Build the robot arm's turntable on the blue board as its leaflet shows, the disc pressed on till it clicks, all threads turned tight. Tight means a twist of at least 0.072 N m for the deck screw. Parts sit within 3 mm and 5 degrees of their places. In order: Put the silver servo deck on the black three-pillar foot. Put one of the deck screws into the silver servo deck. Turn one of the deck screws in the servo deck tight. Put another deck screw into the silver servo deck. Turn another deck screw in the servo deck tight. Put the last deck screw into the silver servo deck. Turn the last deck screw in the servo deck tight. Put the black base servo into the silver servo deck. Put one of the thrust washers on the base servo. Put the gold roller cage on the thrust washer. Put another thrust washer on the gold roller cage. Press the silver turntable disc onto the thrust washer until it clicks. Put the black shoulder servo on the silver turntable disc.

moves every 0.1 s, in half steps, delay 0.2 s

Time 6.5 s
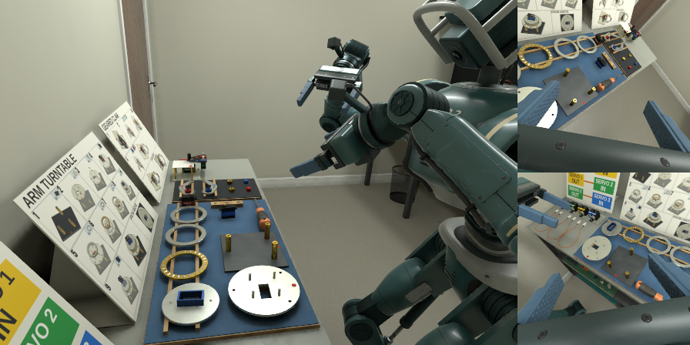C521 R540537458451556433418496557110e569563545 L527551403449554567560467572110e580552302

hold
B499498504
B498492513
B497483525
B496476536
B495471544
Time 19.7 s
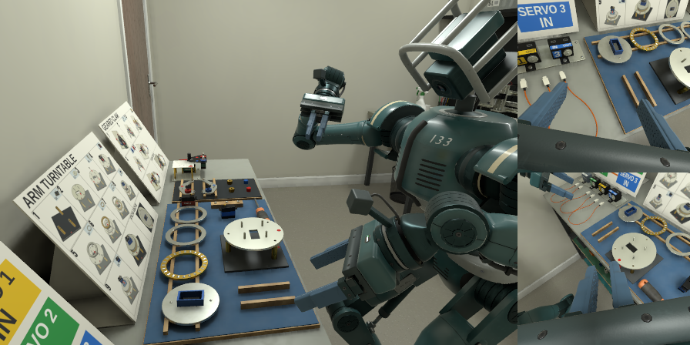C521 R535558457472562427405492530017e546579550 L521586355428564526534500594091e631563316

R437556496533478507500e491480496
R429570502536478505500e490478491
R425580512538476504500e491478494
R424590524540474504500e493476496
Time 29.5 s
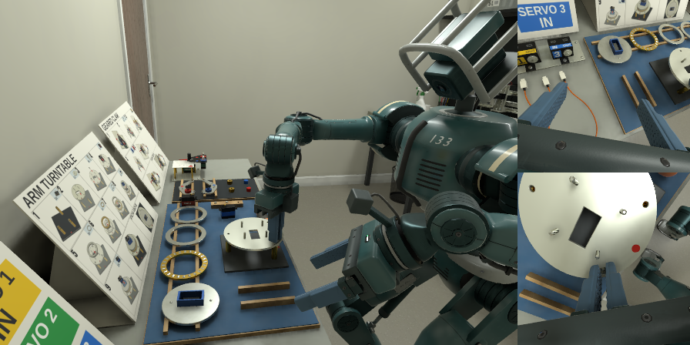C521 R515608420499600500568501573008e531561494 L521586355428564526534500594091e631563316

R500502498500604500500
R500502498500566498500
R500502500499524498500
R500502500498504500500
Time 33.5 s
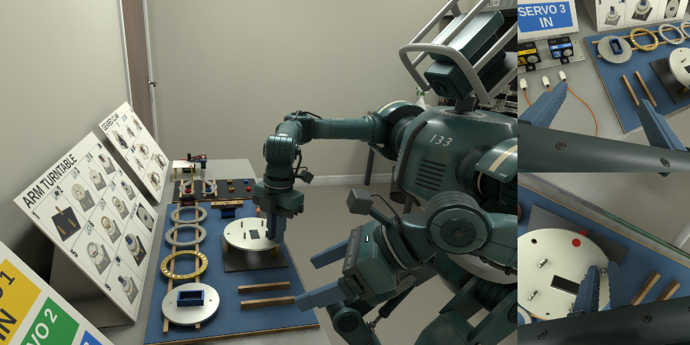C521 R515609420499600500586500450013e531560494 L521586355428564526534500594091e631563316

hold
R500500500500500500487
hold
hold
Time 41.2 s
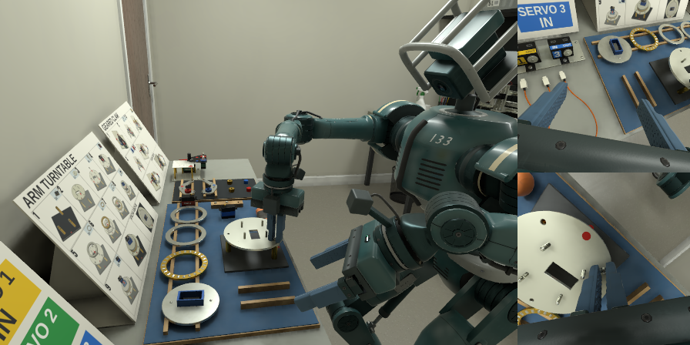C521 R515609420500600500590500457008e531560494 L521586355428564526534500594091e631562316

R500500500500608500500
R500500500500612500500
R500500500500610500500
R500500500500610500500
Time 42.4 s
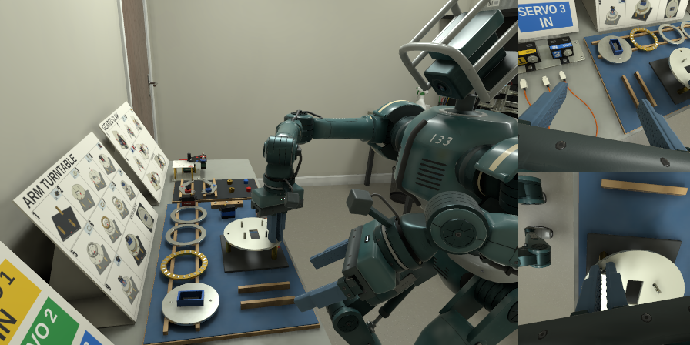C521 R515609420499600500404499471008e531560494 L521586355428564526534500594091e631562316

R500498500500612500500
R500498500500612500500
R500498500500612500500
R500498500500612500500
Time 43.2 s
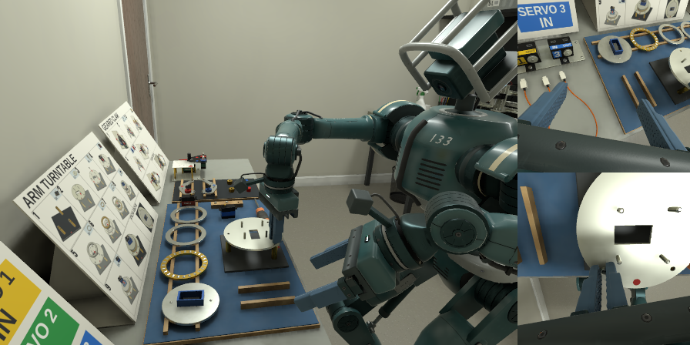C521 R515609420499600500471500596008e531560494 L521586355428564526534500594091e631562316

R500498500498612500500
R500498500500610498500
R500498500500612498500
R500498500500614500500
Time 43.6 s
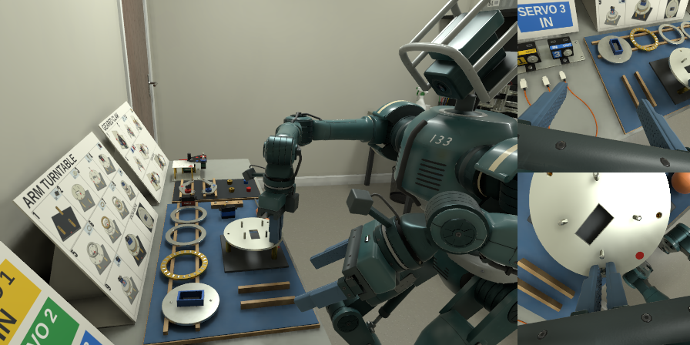C521 R515609420500600500560500580008e531562494 L521586355428564526534500594091e631562316

R500498500500612500500
R500498500500602500510
R500498500500564500505
R500500500500524500500
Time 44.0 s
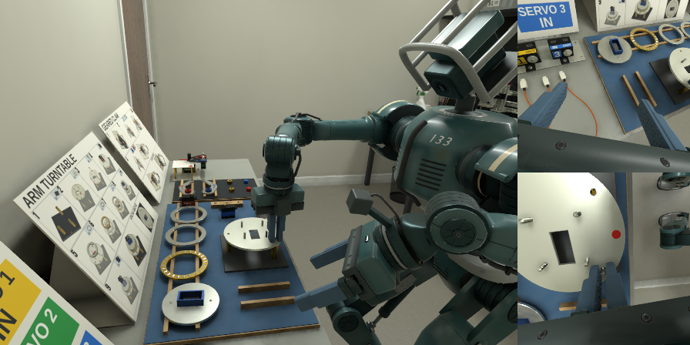C521 R515609420499600500599501511014e531562494 L521586355428564526534500594091e631562316

hold
hold
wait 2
R502500500500452500500
R502500500500406500500
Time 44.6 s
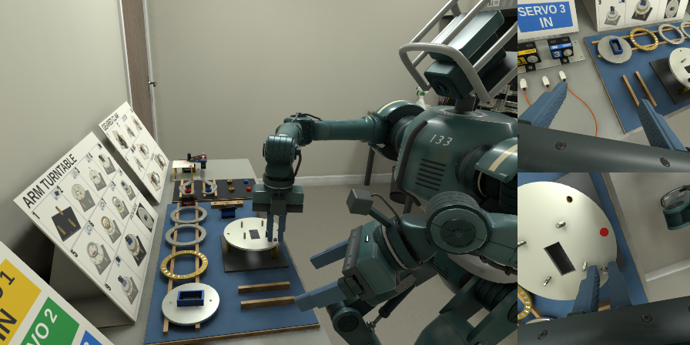C521 R515609420499600500600501500013e531562494 L521586355428564526534500594091e631562316

R500500500500390500500
R498500500500390500500
R500500500500388500500
R500500500500388500500
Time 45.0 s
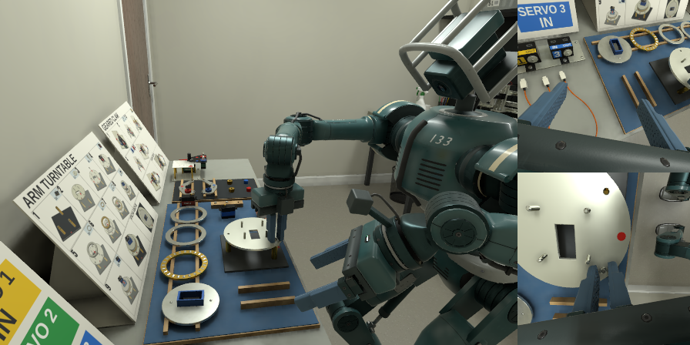C521 R515609420500600500579500561013e531562494 L521586355428564526534500594091e631562316

R500500500500388502500
R500500500500390502500
R500500500500388500500
R500500500500388500500
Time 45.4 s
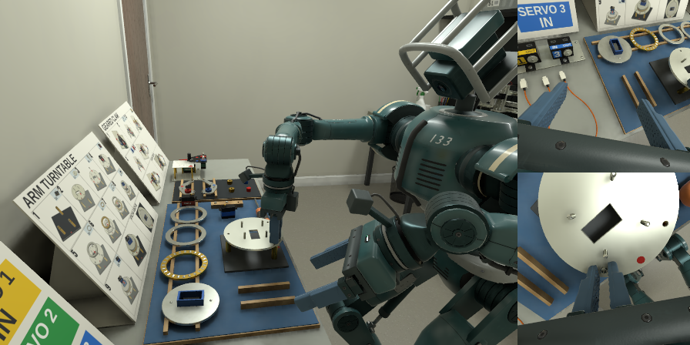C521 R515609420499600500508500600013e531561494 L521586355428564526534500594091e631562316

R500500500500388500500
R500500500500388502500
R500500500500388502500
R500500500500388500500
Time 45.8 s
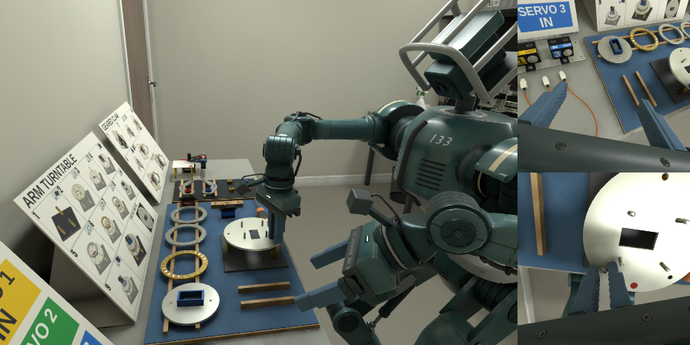C521 R515609420500600500431500572013e531561494 L521586355428564526534500594091e631562316

R500500500500390500500
R500500500500388500500
R498500500500388500500
R498500500500390500500
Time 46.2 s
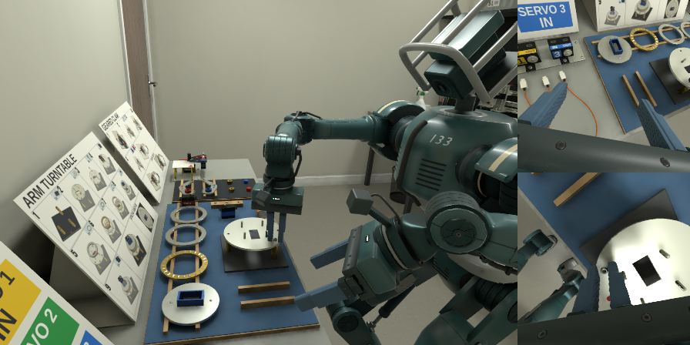C521 R515609420499600500400499508013e531561494 L521586355428564526534500594091e631562316

R500500500500388500500
R502500500500388500500
R500500500500390502500
R500500500500388502500
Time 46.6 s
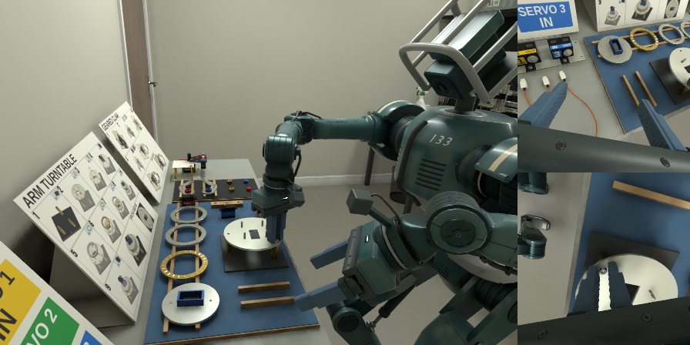C521 R515609420499600500435500424013e531560494 L521586355428564526534500594091e631562316

R500500500500386500500
R500500500500388500500
R500500500500390500500
R500500500502388500500
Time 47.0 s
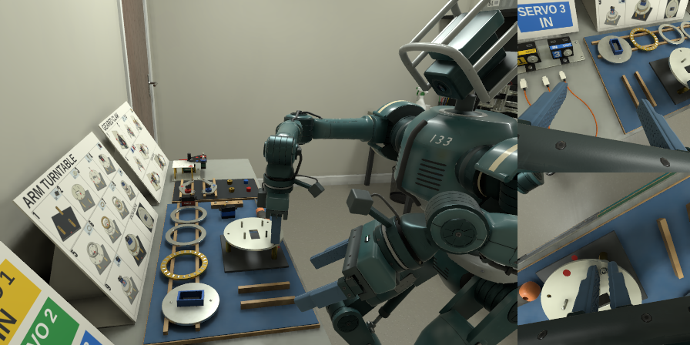C521 R515609420499600499502499400013e531560494 L521586355428564526534500594091e631562316

R500500500502388500500
R500498500500396500500
R500500500500434500500
R500500500
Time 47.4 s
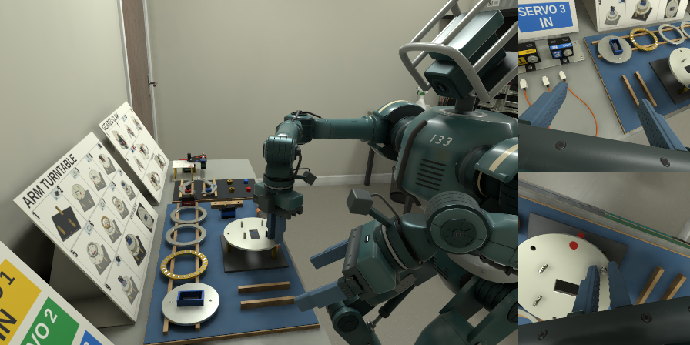C521 R515609420499600500575500434013e531560494 L521586355428564526534500594091e631562316

hold
R500500500500500500487
hold
hold
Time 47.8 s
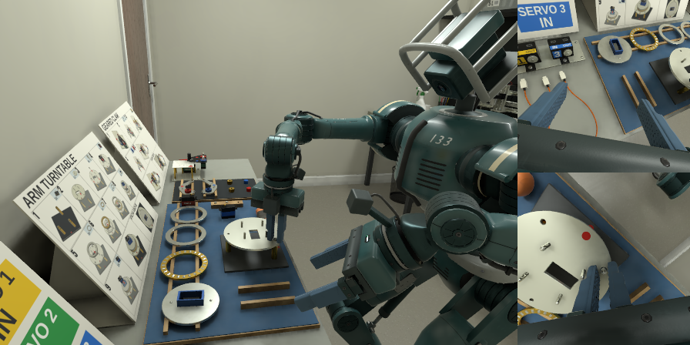C521 R515609420500600500591500459013e531560494 L521586355428564526534500594091e631562316

hold
R500500500500508500500
R500500500500546500500
R500500500500588500500
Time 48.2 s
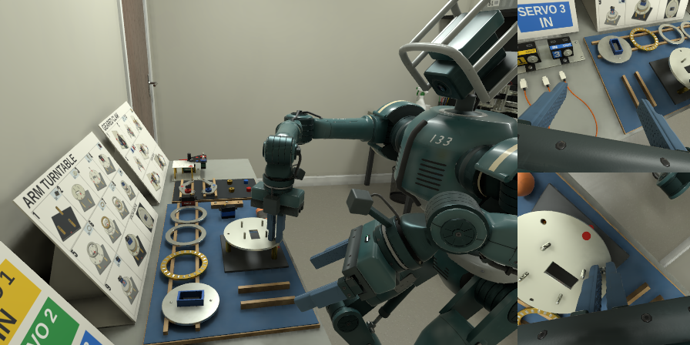C521 R515609420500600500591500458008e531560494 L521586355428564526534500594091e631562316

R500500500500608500500
R500500500500612500500
R500500500500610500500
R500500500500612500500
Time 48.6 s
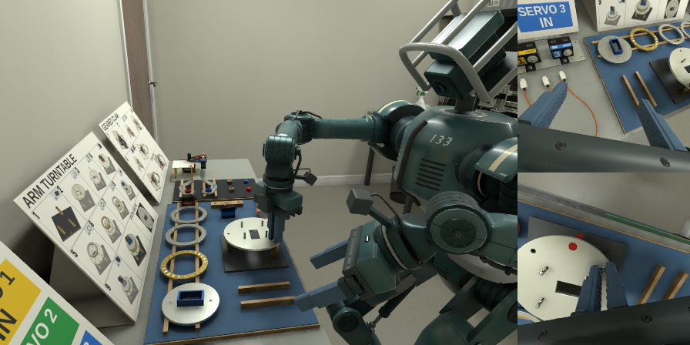C521 R515609420499600500548500412008e531560494 L521586355428564526534500594091e631562316

R500500500498612500500
R500500500498612500500
R500500500500612500500
R500500500500610500500
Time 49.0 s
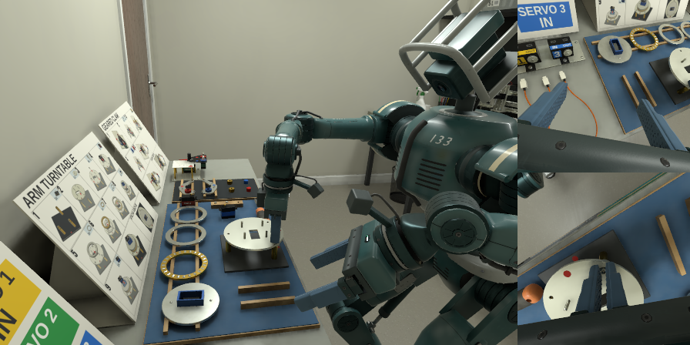C521 R515609420499600500477500403008e531560494 L521586355428564526534500594091e631562316

R500500500500610500500
R500500500500610500500
R500500500500612500500
R500500500500612500500
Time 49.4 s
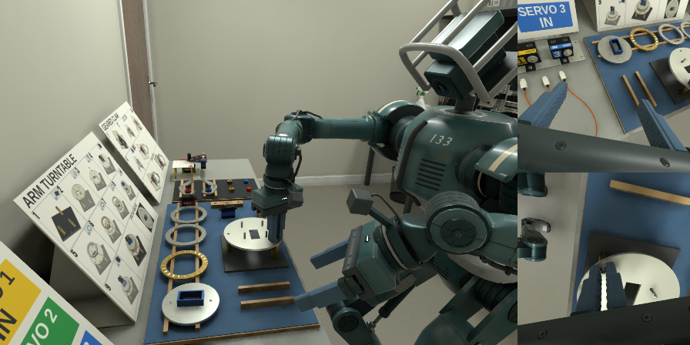C521 R515609420499600500408499461008e531560494 L521586355428564526534500594091e631562316

R500498500500612500500
R500498500500612500500
R500498500500612500500
R500498500498610500500
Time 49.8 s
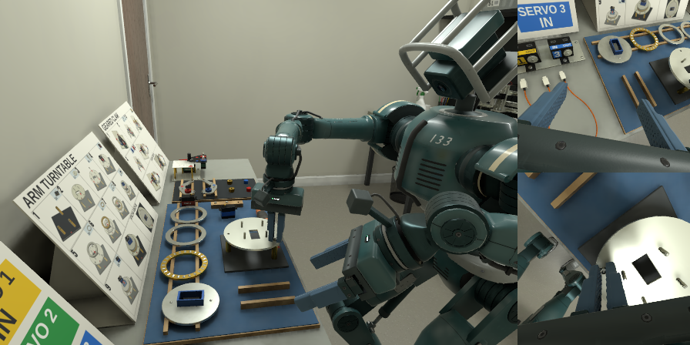C521 R515609420499600500410499543008e532560494 L521586355428564526534500594091e631562316

R500498500498612500500e499508498
R500498500500612500500
R500498500500612500500
R500498500500612500500
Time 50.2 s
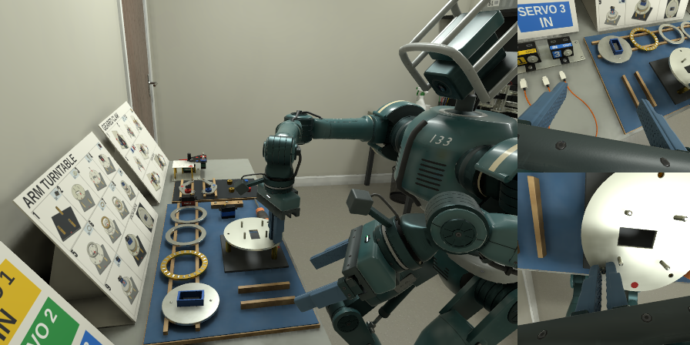C521 R515609420500600500471500596008e531561494 L521586355428564526534500594091e631563316

R500498500500612500500
R500498500500612500500
R500498500500610500500
R500498500500610500500
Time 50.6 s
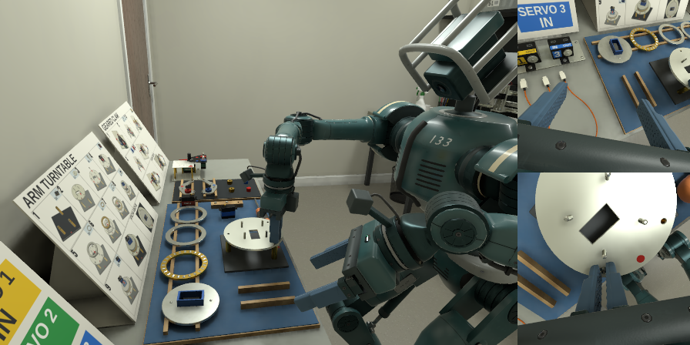C521 R515609420499600500543500590008e531561494 L521586355428564526534500594091e631563316

R500498500500612500500
R500498500500604498510
R500498500500564500505
R500500500500524500500
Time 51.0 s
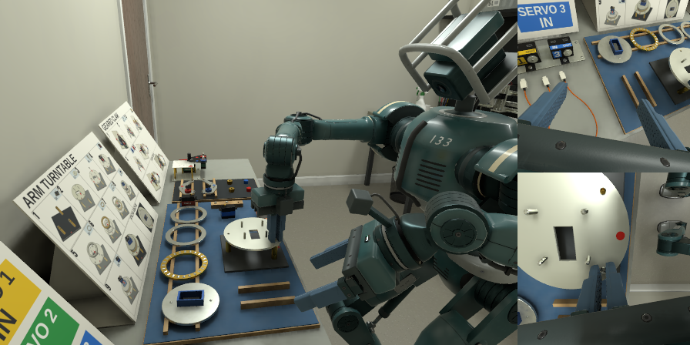C521 R515609420499600500596501529008e531561494 L521586355428564526534500594091e631563316

hold
hold
hold
R502500500500454500500
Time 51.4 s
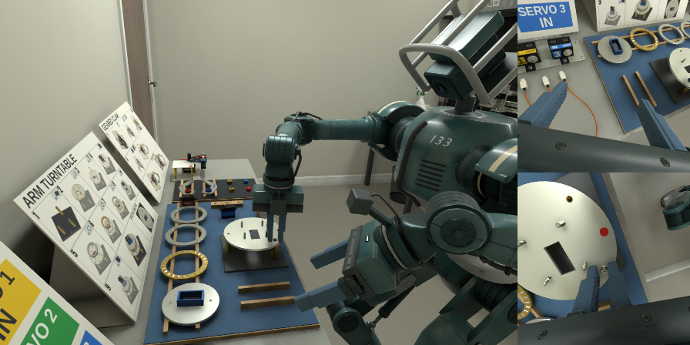C521 R515609420499600500600501500013e532561494 L521586355428564526534500594091e631563316

R502500500500408500500
R500500500500390500500
R498500500500388500500
R500500500500386500500
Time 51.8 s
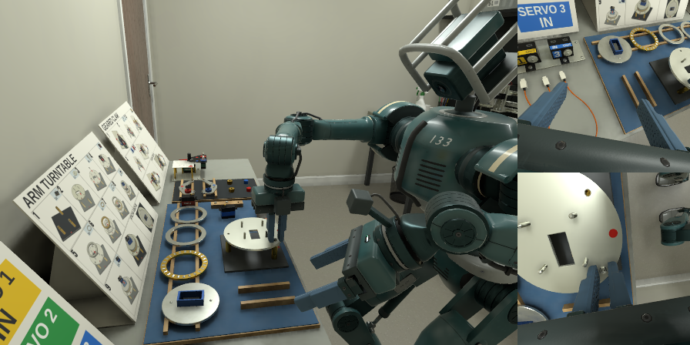C521 R515609420500600500594500534013e531561494 L521586355428564526534500594091e631563316

R500500500500388500500
R500500500500388502500
R500500500500388502500
R500500500500388500500
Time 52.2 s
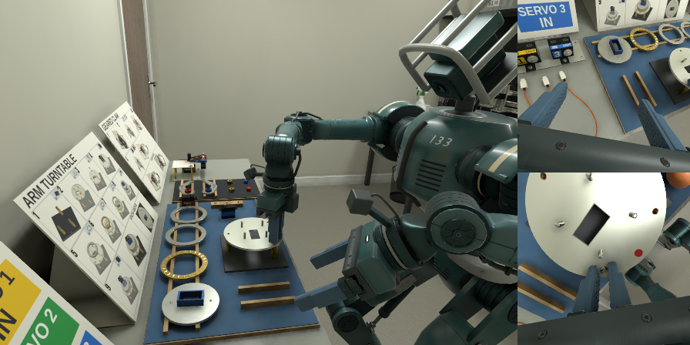C521 R515609420500600500538500592013e532561494 L521586355428564526534500594091e631563316

R500500500500390500500
R500500500500388500500
R500498500500388500500
R500500500500388500500
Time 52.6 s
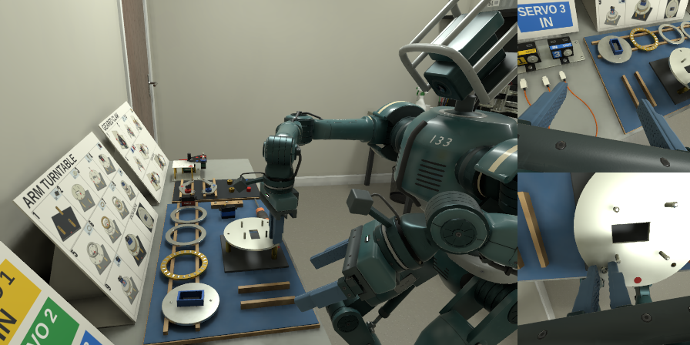C521 R515609420499600500448500586013e532561494 L521586355428564526534500594091e631563316

R500500500500388500500
R500500500500388500500
R500500500500388500500
R500500500500388500500
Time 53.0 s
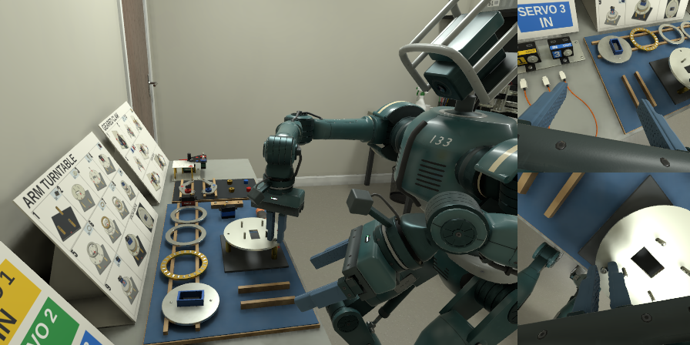C521 R515609420499600500402499519013e532561494 L521586355428564526534500594091e631563316

R500500500500388500500
R500500500500388500500
R500500500500388500500
R500500500500388500500
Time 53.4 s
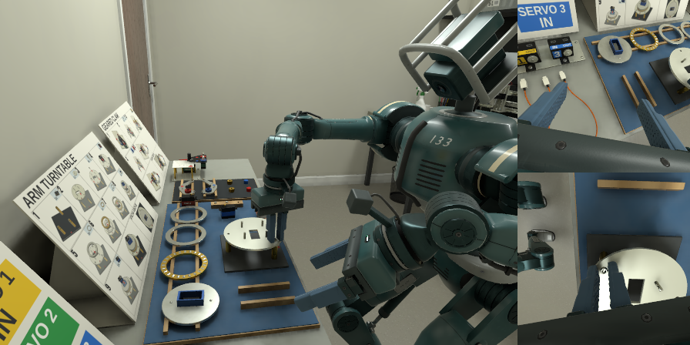C521 R515609420499600500414500448013e532560494 L521586355428564526534500594091e631563316

R500500500500388500500
R500500500500388500500
R500500500500388500500
R500500500500390500500
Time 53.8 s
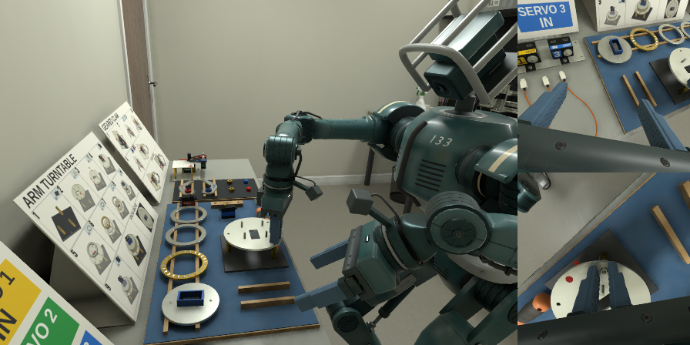C521 R515609420499600500492500400013e532560494 L521586355428564526534500594091e631563316

R500500500500388500500
R500500500500388500500
R500500500500396500500
R500500500500434500500
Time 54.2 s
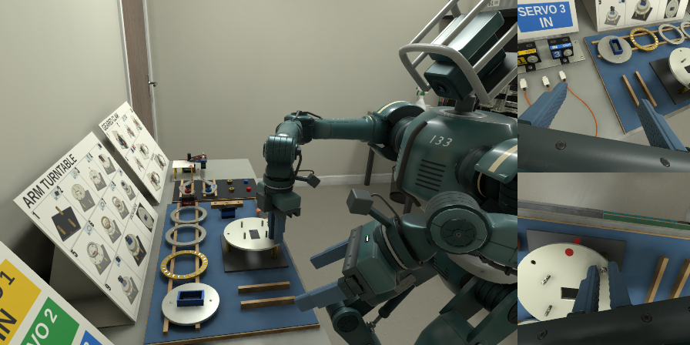C521 R515609420499600500560500420013e531560494 L521586355428564526534500594091e631563316

R500500500500476500500
hold
R500500500500500500487
hold
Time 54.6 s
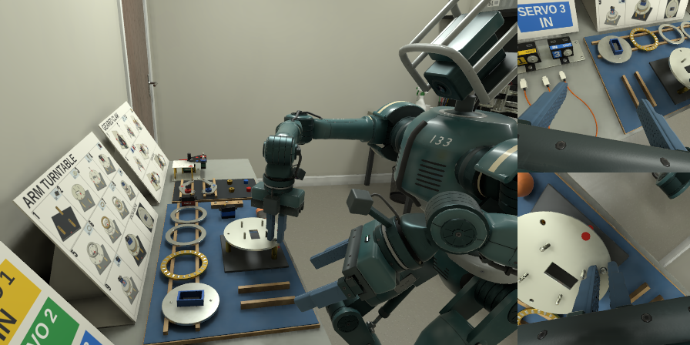C521 R515609420500600500591500459013e531560494 L521586355428564526534500594091e631563316

hold
hold
R500500500500508500500
R500500500500546500500
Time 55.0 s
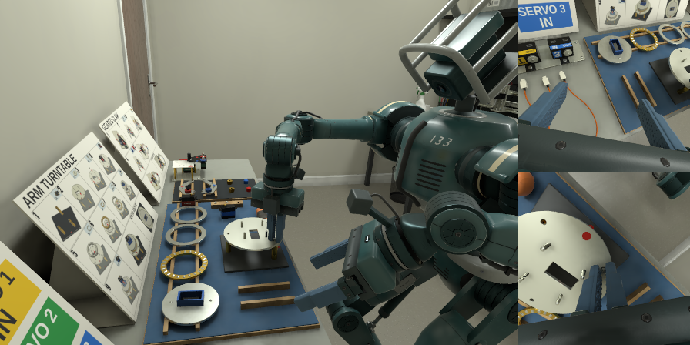C521 R515609420500600500591500459007e531560494 L521586355428564526534500594091e631563316

R500500500500588500500
R500500500500608500500
R500500500500610500500
R500500500500610500500
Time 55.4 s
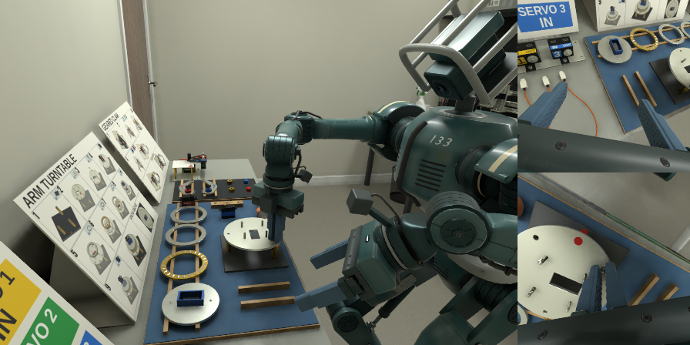C521 R515609420499600500572500431007e531560494 L521586355428564526534500594091e631563316

R500500500500612500500
R500500500500612500500
R500500500500612500500
R500500500498612500500
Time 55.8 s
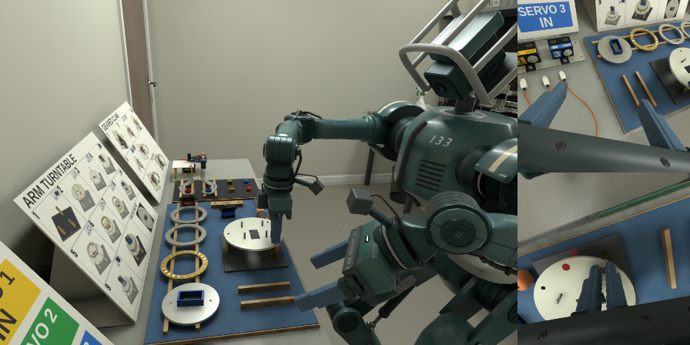C521 R515609420499600500498500400007e532560494 L521586355428564526534500594091e631563316

R500500500498612500500
R500500500500610500500
R500500500500612500500
R500500500500612500500
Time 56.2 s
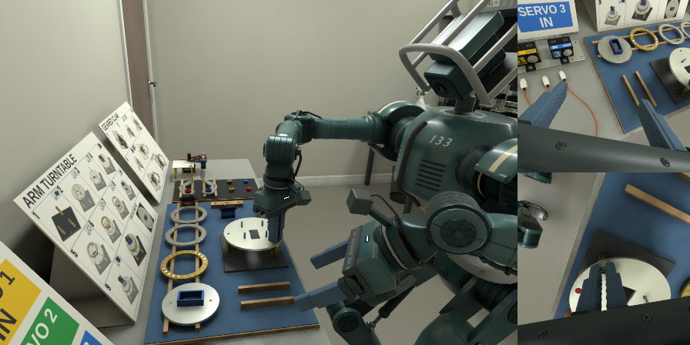C521 R515609420499600500424499435007e531560494 L521586355428564526534500594091e631563316

R500500500500612500500
R500500500500614500500
R500500500500612500500
R500500500498612500500
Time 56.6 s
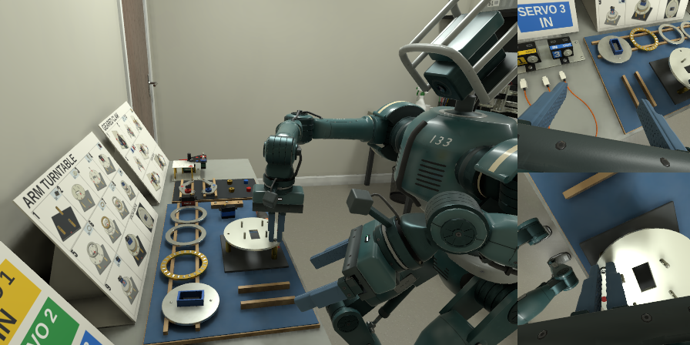C521 R515609420499600500401499512008e532560494 L521586355428564526534500594091e631563316

R500500500500612500500
R500500500500612500500
R500500500500612500500e500506500
R500500500500612500500
